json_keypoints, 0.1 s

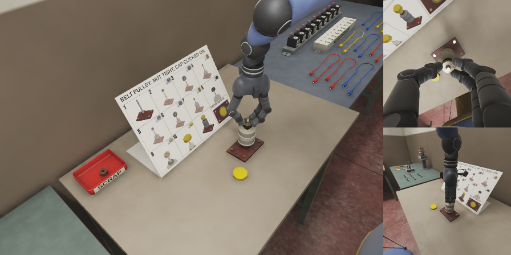R 592 -242 138, 1 0 -100, -67 -75 -1, 18, tips 0 -21 176, 15 20 178, -15 19 177. Base. Camera 277 385 743, 49 -55 -67, -78 -62 -7
{"arm": {"points": [590.8, -241.9, 257.8, 604.6, -228.1, 137.9, 579.6, -256.1, 137.6], "thumb": [0.0, -20.9, 176.2], "index": [15.2, 19.7, 177.8], "middle": [-15.2, 18.6, 176.9]}, "base": [0.0, 0.0, 0.000]}

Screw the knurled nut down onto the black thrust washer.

{"arm": {"points": [590.9, -244.7, 258.2, 602.7, -239.6, 138.4, 581.7, -248.9, 138.1], "thumb": [0.0, 6.1, 163.1], "index": [15.2, -1.7, 169.0], "middle": [-15.2, 0.2, 169.3]}}
